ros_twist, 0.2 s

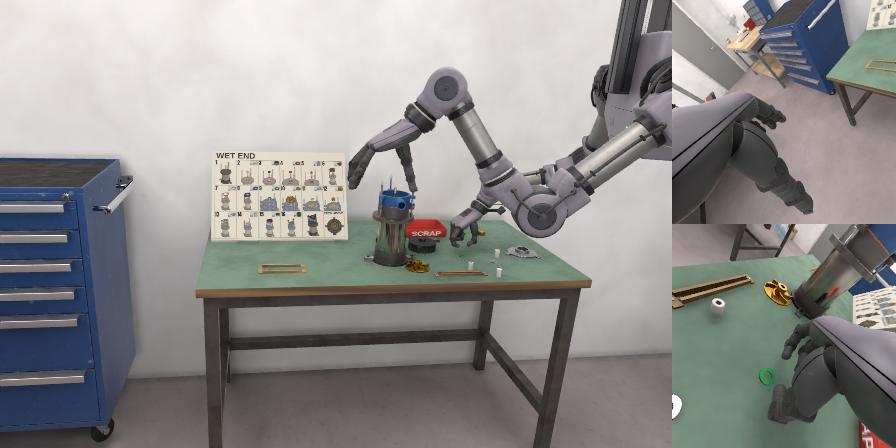R 369 -487 31, 0 0 -100, 87 50 0, 21, tips 15 22 109, 23 72 109, 5 43 74, -11 40 66, -27 38 59. L 590 285 412, 0 0 -100, -100 0 0, 96, tips 15 12 123, 26 -105 124, 5 -106 125, -16 -106 122, -40 -102 103. Base. Camera 493 1326 653, 17 -94 -30, -98 -19 4

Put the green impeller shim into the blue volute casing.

right_twist: {linear: {x: 0.007, y: 0.025, z: -0.098}, angular: {x: 0.00, y: 0.00, z: 0.00}}
right_gripper: {position: 0.021}
right_thumb: {thumb_x: 0.000, thumb_y: 0.000, thumb_z: 0.000}
right_index: {index_x: 0.000, index_y: 0.000, index_z: 0.000}
right_middle: {middle_x: 0.000, middle_y: 0.000, middle_z: 0.000}
right_ring: {ring_x: 0.000, ring_y: 0.000, ring_z: 0.000}
right_little: {little_x: 0.000, little_y: 0.000, little_z: 0.000}
left_twist: {linear: {x: 0.000, y: 0.000, z: 0.000}, angular: {x: 0.00, y: 0.00, z: 0.00}}
left_gripper: {position: 0.096}
left_thumb: {thumb_x: 0.000, thumb_y: 0.000, thumb_z: 0.000}
left_index: {index_x: 0.000, index_y: 0.000, index_z: 0.000}
left_middle: {middle_x: 0.000, middle_y: 0.000, middle_z: 0.000}
left_ring: {ring_x: 0.000, ring_y: 0.000, ring_z: 0.000}
left_little: {little_x: 0.000, little_y: 0.000, little_z: 0.000}
cmd_vel: {linear: {x: 0.000, y: 0.000}, angular: {z: 0.00}}
